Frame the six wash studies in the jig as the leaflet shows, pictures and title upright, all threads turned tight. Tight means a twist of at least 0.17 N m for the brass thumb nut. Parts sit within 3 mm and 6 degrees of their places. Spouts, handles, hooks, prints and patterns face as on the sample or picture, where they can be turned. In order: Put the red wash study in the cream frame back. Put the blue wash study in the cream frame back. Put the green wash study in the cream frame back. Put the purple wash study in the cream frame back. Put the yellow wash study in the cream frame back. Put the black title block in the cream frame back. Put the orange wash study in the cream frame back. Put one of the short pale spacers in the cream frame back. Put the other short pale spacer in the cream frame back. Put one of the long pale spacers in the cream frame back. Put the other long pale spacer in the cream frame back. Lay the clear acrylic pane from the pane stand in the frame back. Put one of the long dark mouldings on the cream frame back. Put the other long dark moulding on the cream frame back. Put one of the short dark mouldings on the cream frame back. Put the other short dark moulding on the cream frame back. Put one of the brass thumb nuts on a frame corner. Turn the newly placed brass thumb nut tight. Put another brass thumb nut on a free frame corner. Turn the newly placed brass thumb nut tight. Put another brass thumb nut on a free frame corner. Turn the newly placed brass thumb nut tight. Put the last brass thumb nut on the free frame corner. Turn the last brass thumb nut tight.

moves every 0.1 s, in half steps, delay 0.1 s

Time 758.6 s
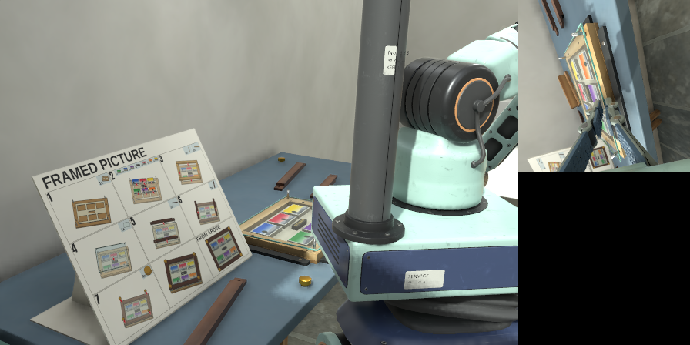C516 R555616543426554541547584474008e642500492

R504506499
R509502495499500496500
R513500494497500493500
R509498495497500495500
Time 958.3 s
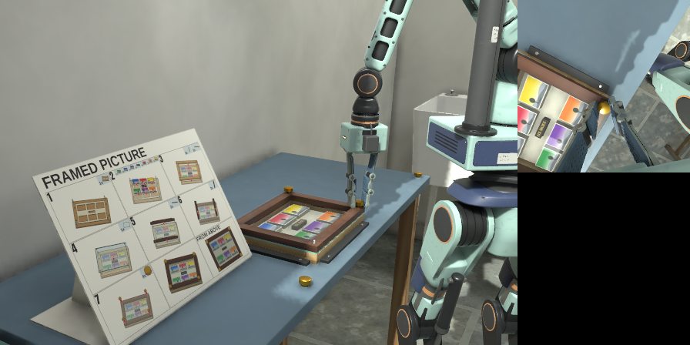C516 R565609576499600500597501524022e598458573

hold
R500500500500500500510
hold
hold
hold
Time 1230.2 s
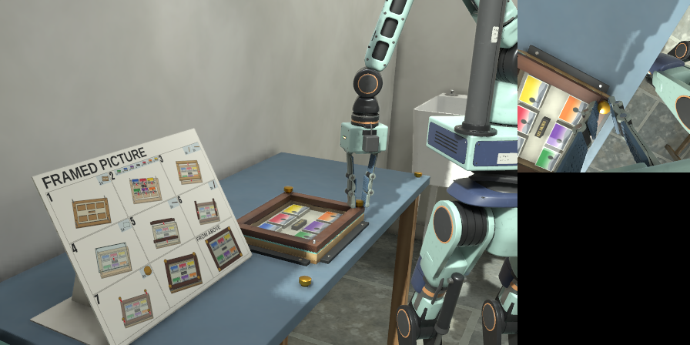C516 R565609576499600501597501525022e598458573

hold
R500500500500500500510
hold
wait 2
R500502500500500500479
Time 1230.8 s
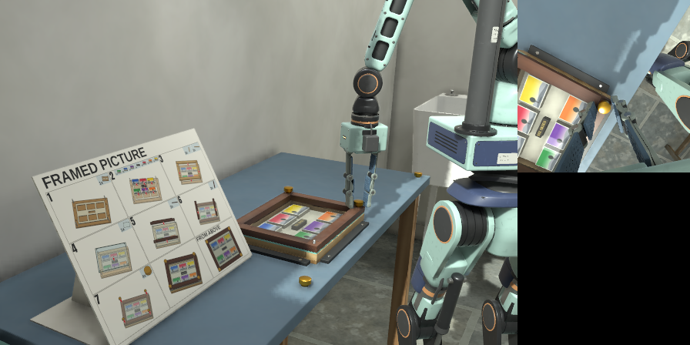C516 R565609576499600501597501525032e599458573

hold
hold
hold
hold
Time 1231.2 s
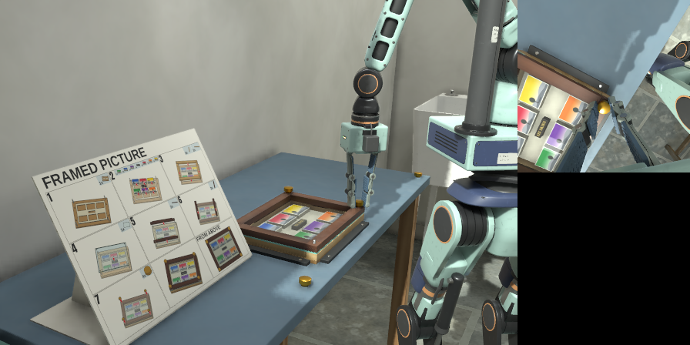C516 R565609576499600501597501525023e598458573

hold
hold
hold
R500500500500500500510
hold
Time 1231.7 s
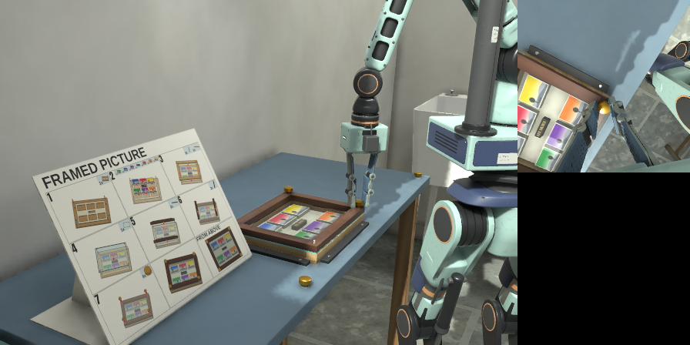C516 R565609576499600501597501525022e598458573

hold
hold
R500502500500500500479
hold
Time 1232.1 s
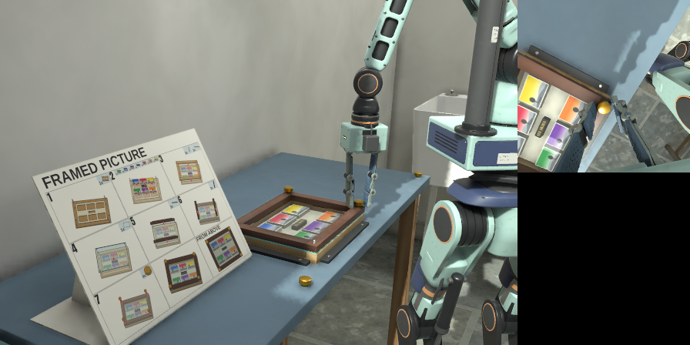C516 R565609576499600500597501525032e599458573

hold
hold
hold
hold
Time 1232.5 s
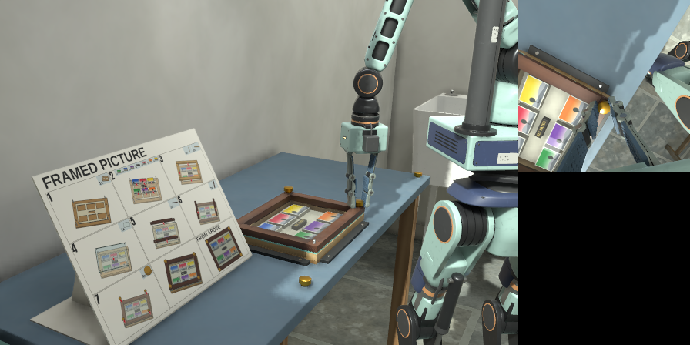C516 R565609576499600501597501525022e598458573

hold
hold
R500500500500500500510
hold
hold
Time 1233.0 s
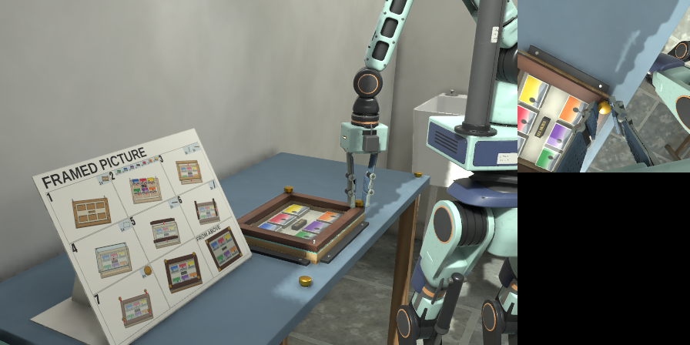C516 R564609576499600501597501525032e599458573

hold
R500502500500500500479
hold
hold
hold
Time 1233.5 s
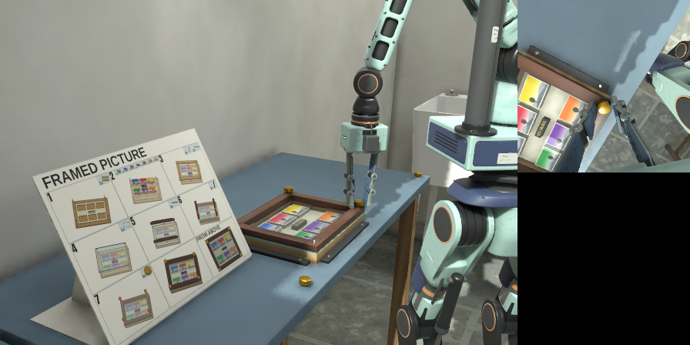C516 R565609576499600501597501525023e598458573

hold
hold
hold
hold
R500500500500500500510
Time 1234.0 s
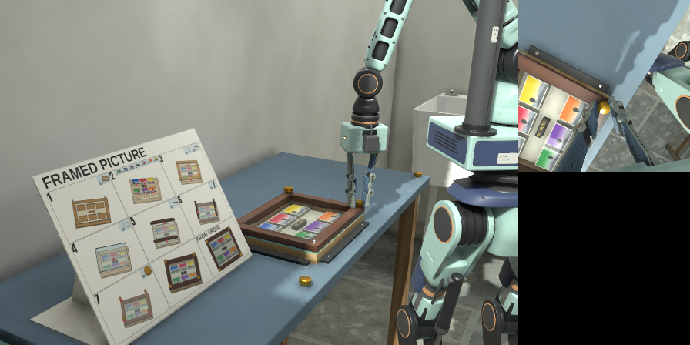C516 R565609576499600501597501525022e598458573

hold
hold
hold
R500502500500500500480
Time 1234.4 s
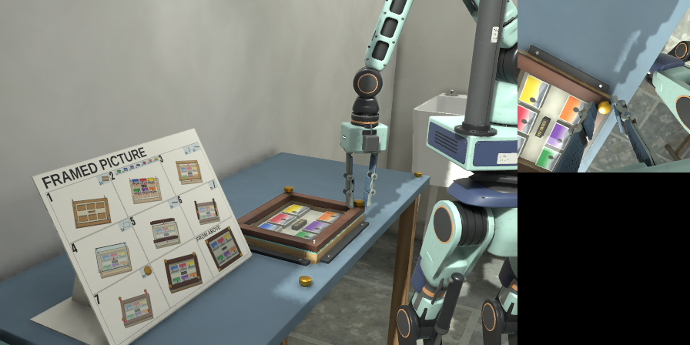C516 R565609576499600500597501525032e599458573

hold
hold
hold
hold
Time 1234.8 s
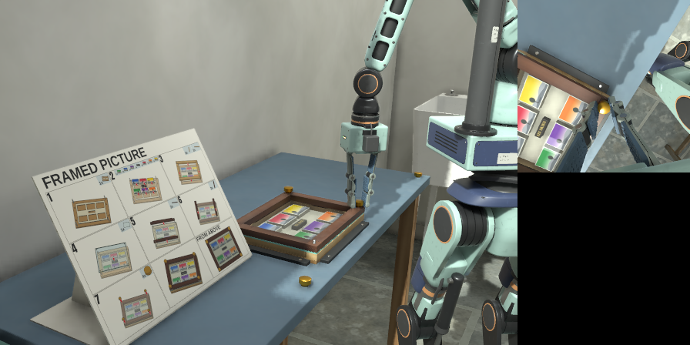C516 R565609576499600500597501525022e598458573

hold
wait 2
R500500500500500500510
hold
hold
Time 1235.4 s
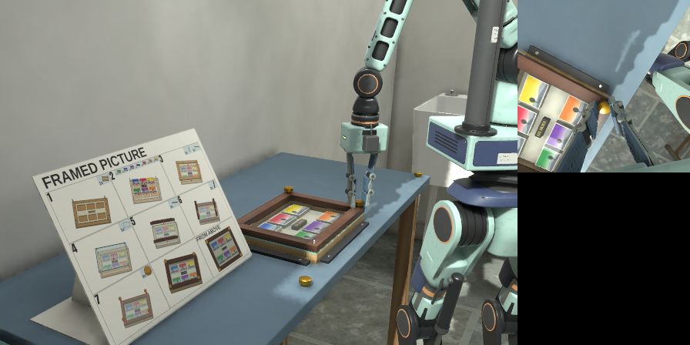C516 R564609576499600500597501525030e599458573

hold
R500502500500500500479
hold
hold
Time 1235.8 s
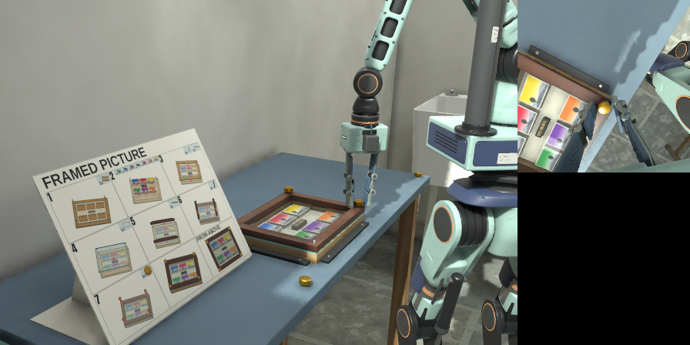C516 R565609576499600500597501525025e598458573

hold
hold
hold
hold
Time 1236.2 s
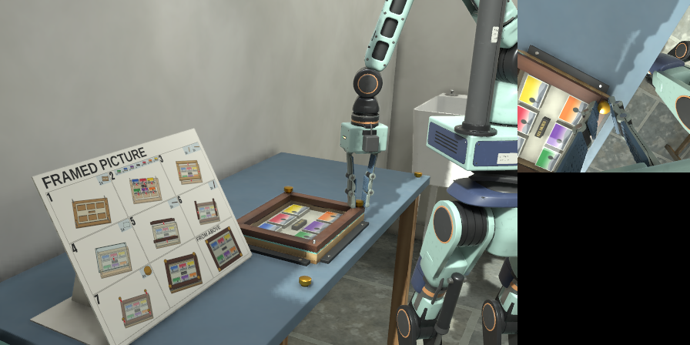C516 R565609576499600500597501525022e598458573

hold
R500500500500500500510
hold
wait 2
R500502500500500500479
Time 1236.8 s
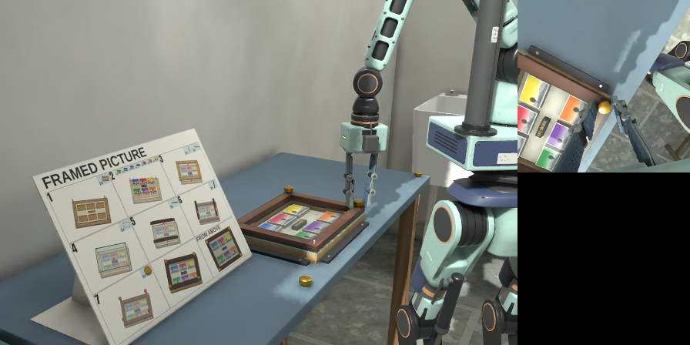C516 R564609576499600500597501525032e599458573

hold
hold
hold
hold
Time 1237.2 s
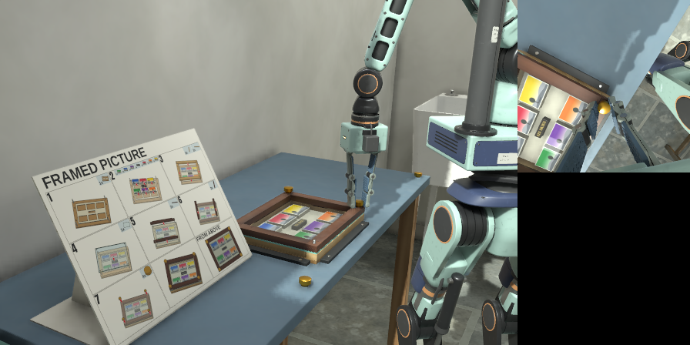C516 R565609576499600500597501525023e598458573

hold
hold
hold
R500500500500500500510
hold
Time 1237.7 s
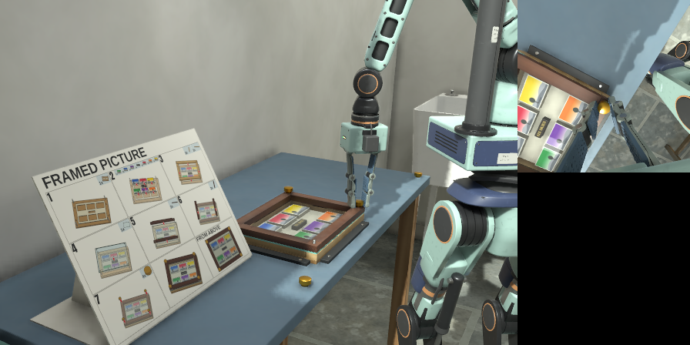C516 R565609576499600500597501525023e598458573

hold
hold
R500502500500500500479
hold
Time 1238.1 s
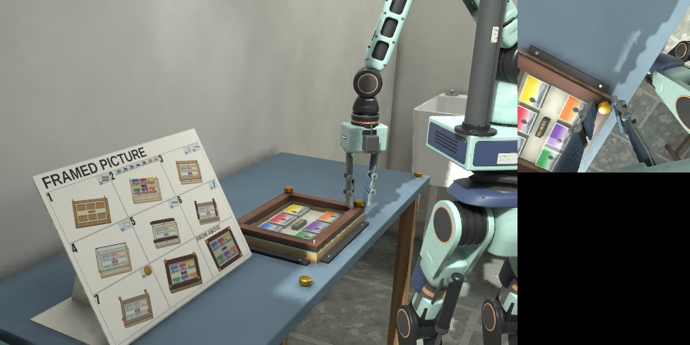C516 R565609576499600500597501525032e598458573

hold
hold
hold
hold
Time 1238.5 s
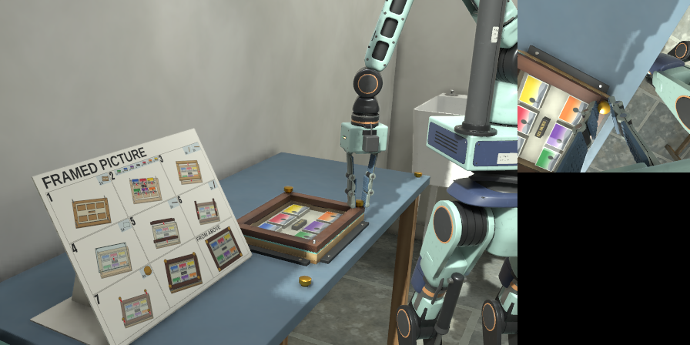C516 R565609576499600500597501525022e598458573

hold
hold
R500500500500500500510
hold
hold
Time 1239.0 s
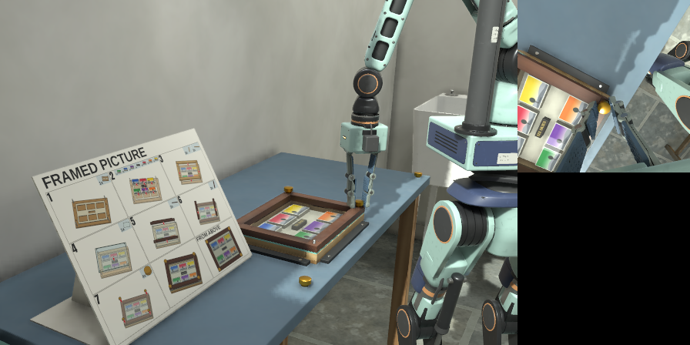C516 R564609576499600500597501525032e599458573

hold
R500502500500500500479
hold
hold
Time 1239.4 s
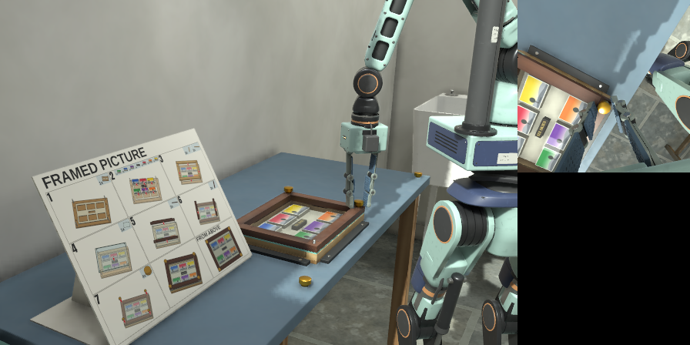C516 R565609576499600500597501525023e598458573

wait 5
R500500500500500500510
hold
hold
hold
hold
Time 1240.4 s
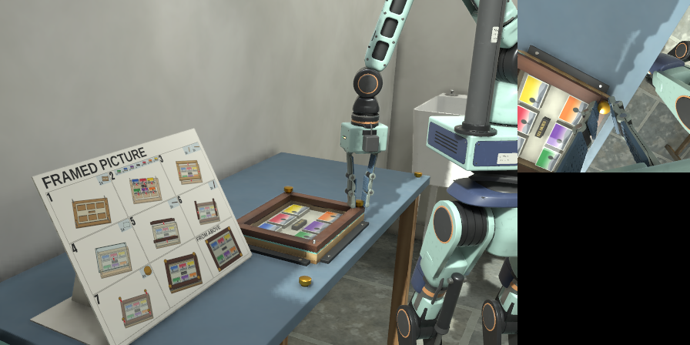C516 R565609576499600500597501525022e598458573

hold
hold
hold
R500502500500500500479
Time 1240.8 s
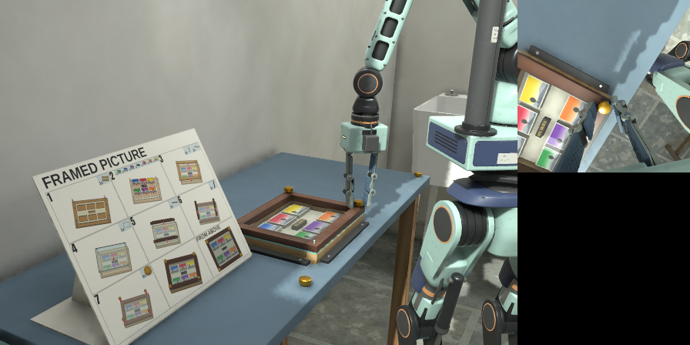C516 R565609576499600500597501525032e599458573

hold
hold
hold
hold
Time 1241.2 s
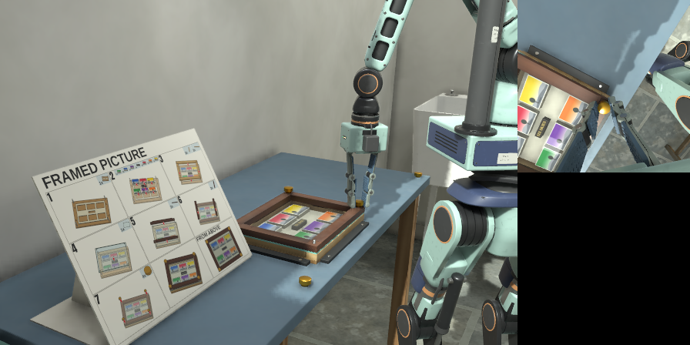C516 R565609576499600500597501525022e598458573

hold
hold
hold
R500500500500500500510
hold
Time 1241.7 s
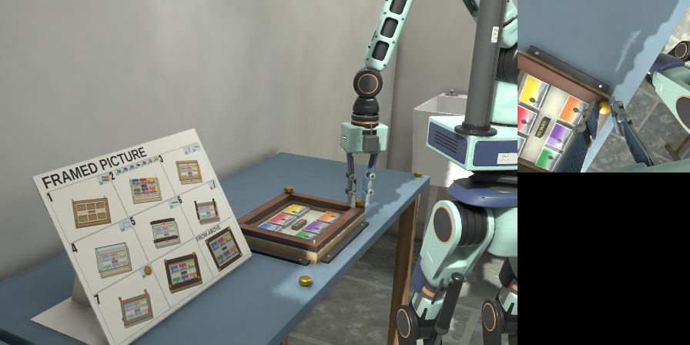C516 R565609576499600500597501525025e598458573

hold
hold
R500502500500500500479
hold
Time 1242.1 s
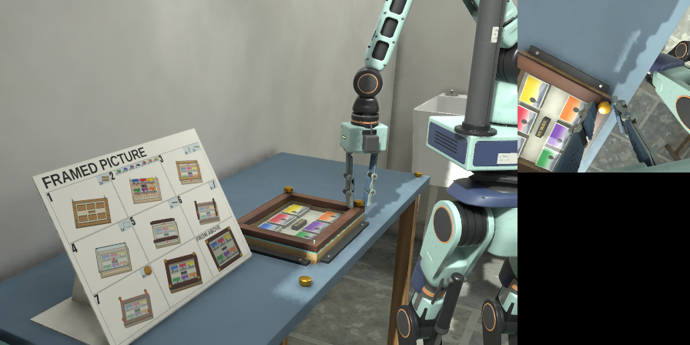C516 R565609576499600500597501525032e598458573

hold
hold
hold
hold
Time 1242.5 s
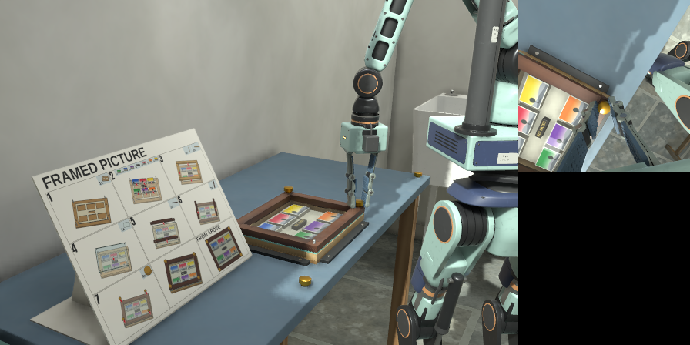C516 R565609576499600500597501525022e598458573

hold
hold
R500500500500500500510
hold
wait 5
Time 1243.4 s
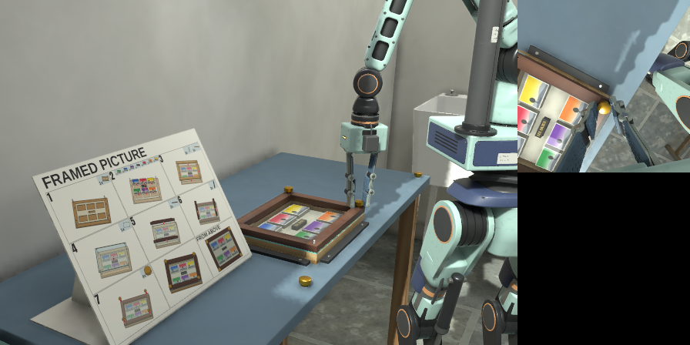C516 R564609576499600500597501525032e598458573

hold
R500502500500500500479
hold
hold
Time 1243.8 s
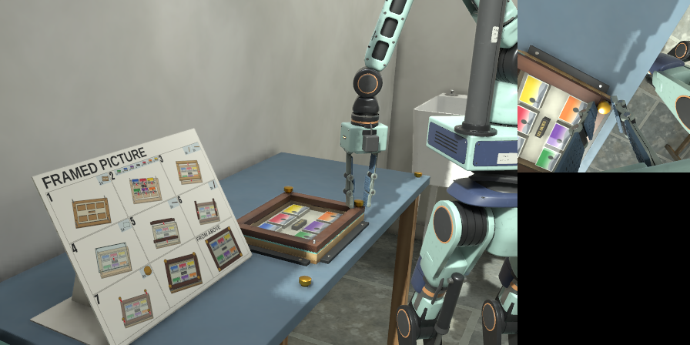C516 R565609576499600500597501525023e598458573

hold
hold
hold
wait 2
R500500500500500500510
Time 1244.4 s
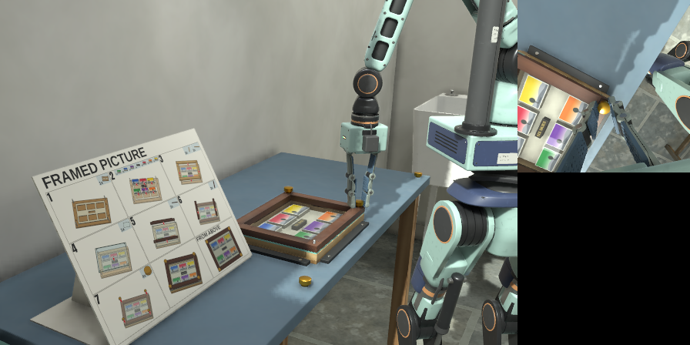C516 R565609576499600500597501525022e598458573

hold
hold
hold
R500502500500500500479
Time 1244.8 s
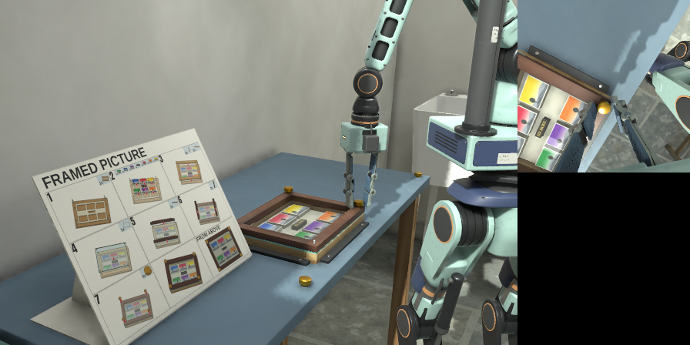C516 R565609576499600500597501524032e599458573

hold
hold
hold
hold
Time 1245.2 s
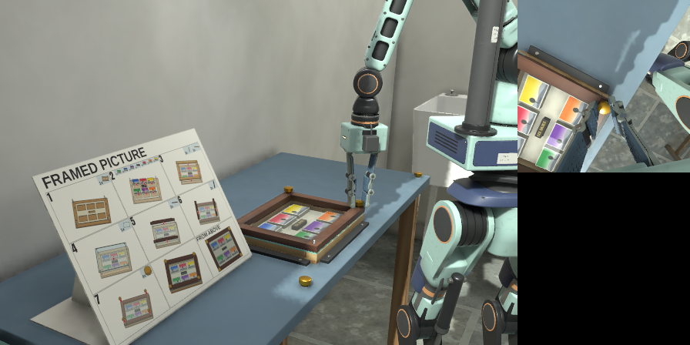C516 R565609576499600500597501524022e598458573

hold
hold
hold
R500500500500500500510
hold
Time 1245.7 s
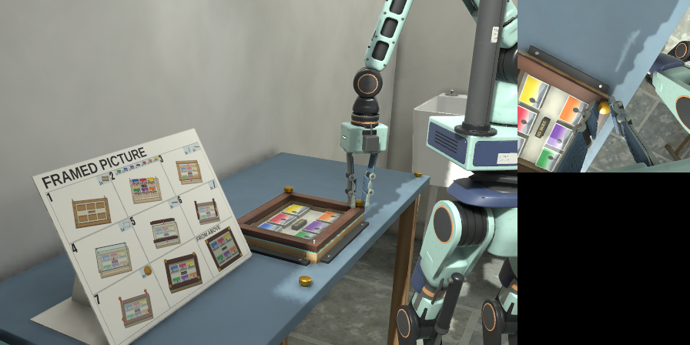C516 R565609576499600500597501524025e598458573

hold
hold
R500502500500500500479
hold
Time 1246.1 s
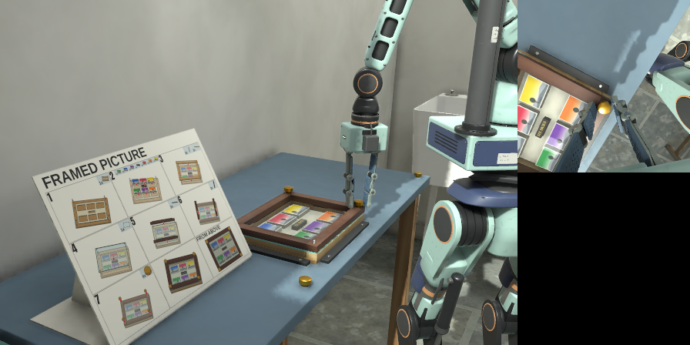C516 R565609576499600500597501524032e598458573

hold
hold
hold
hold
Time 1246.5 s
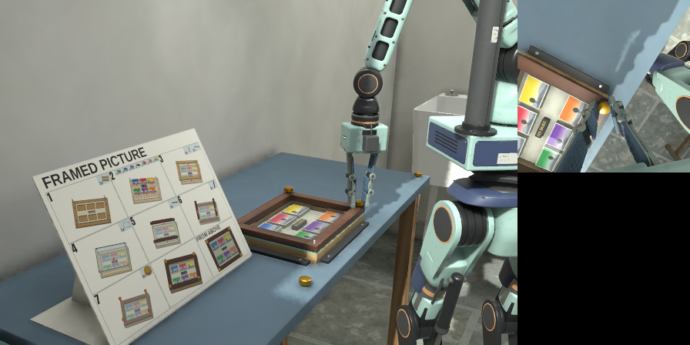C516 R565609576499600500597501524022e598458573

hold
hold
R500500500500500500510
hold
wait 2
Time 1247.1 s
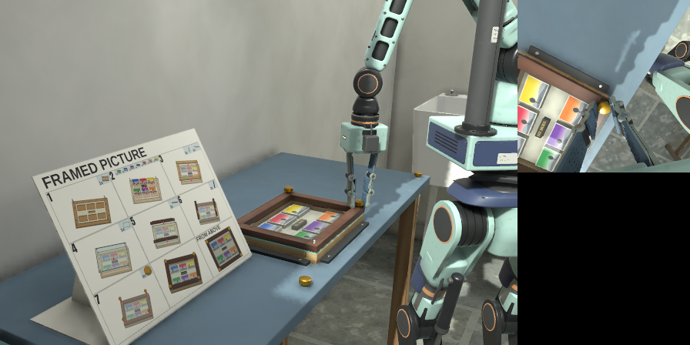C516 R564609576499600500597501524032e598458573

R500502500500500500479
hold
hold
hold
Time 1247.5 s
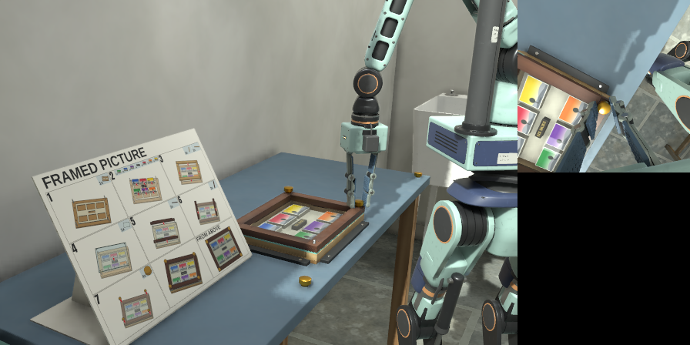C516 R565609576499600500597501524023e598458573

hold
hold
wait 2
R500500500500500500510
hold
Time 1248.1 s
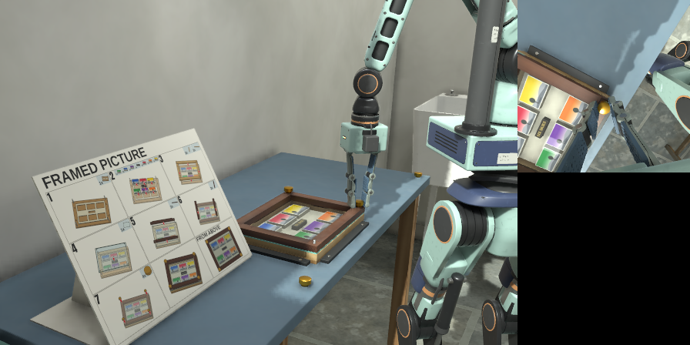C516 R565609576499600500597501524022e598458573

hold
hold
R500502500500500500479
hold
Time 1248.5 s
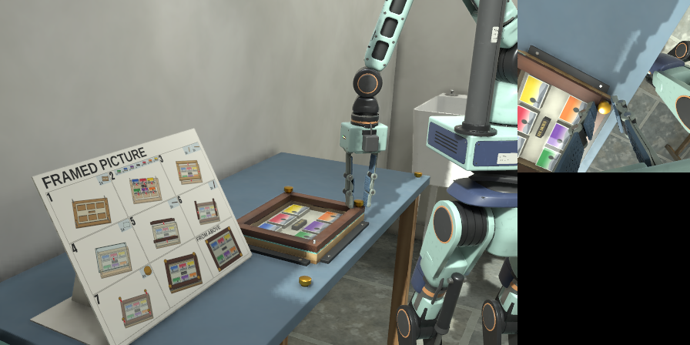C516 R564609576499600500597501524032e598458573

hold
hold
hold
hold
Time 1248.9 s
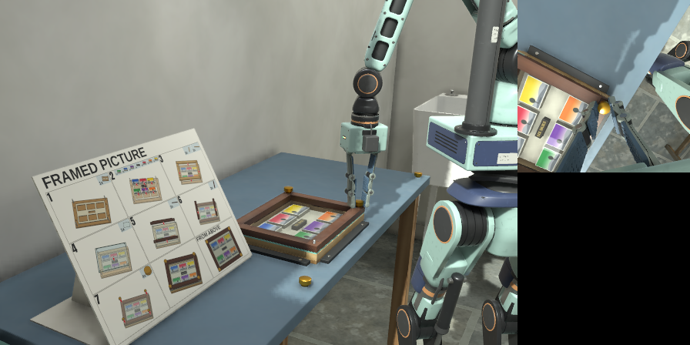C516 R565609576499600500597501524022e598458573

hold
hold
R500500500500500500510
hold
hold
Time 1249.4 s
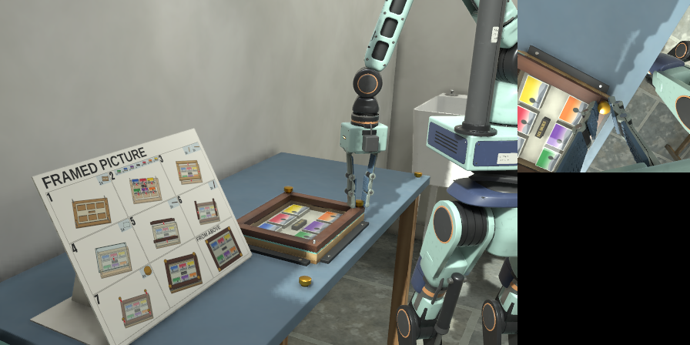C516 R565609576499600500597501524031e598458573

hold
R500502500500500500479
hold
hold
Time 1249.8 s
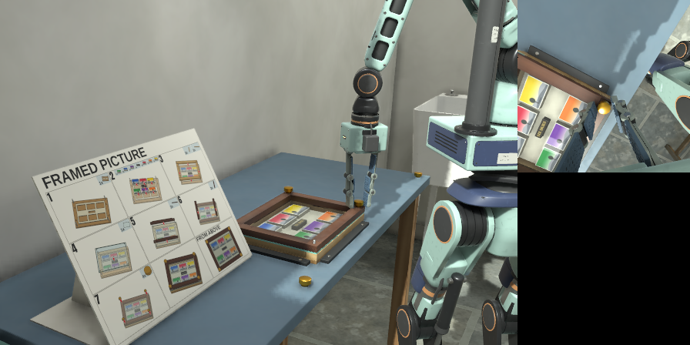C516 R565609576499600500597501524023e598458573

hold
hold
hold
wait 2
R500500500500498500510
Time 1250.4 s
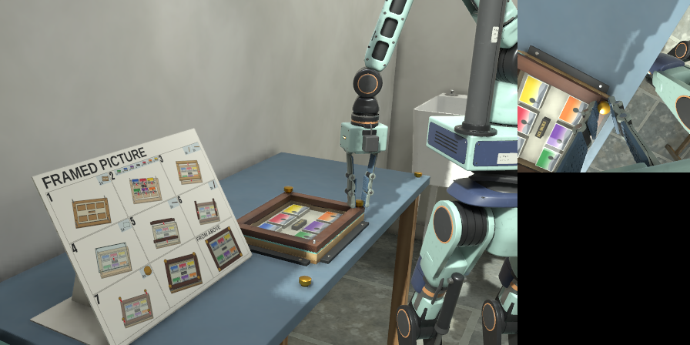C516 R565609576499600500597501524022e598458573

hold
hold
hold
R500502500500500500479
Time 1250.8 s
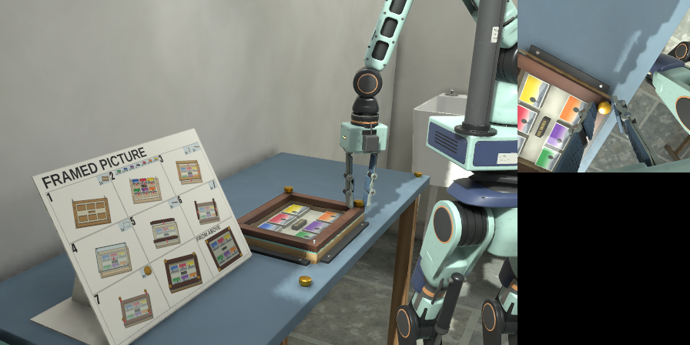C516 R564609576499600500597501525032e598458573

hold
hold
hold
hold
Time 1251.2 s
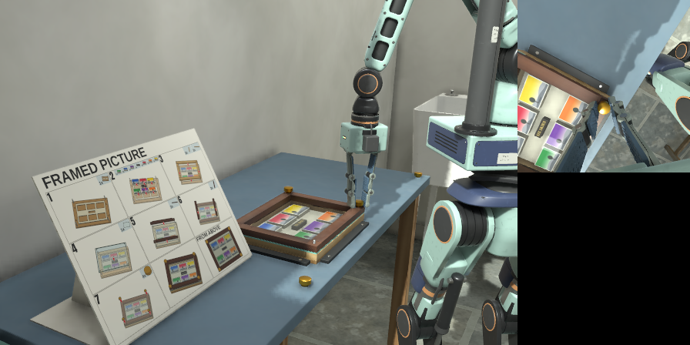C516 R565609576499600500597501525023e598458573

hold
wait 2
R500500500500500500510
R500500500500500500509
hold
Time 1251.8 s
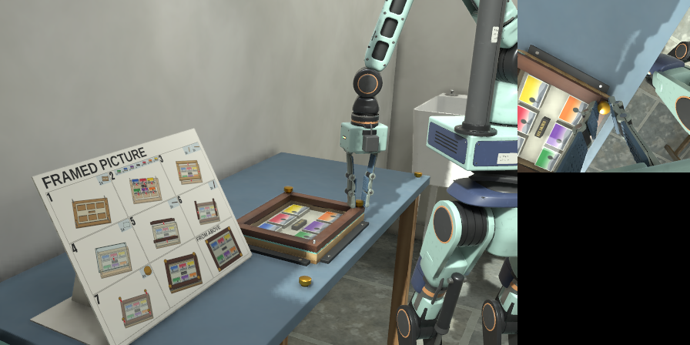C516 R564609576499600500597501525026e598458573

hold
R500502500500500500480
hold
hold
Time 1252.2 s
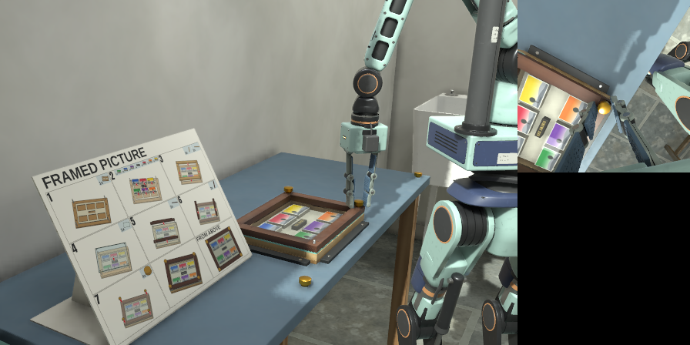C516 R565609576499600500597501525023e598458573

hold
hold
hold
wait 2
R500500500500500500510
